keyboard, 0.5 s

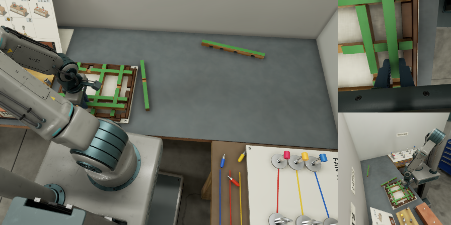R -334 856 483, 0 100 0, -8 0 -100, 14. Base. Camera 1762, -1 89 46, 100 2 0

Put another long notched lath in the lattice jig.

> f13 x14
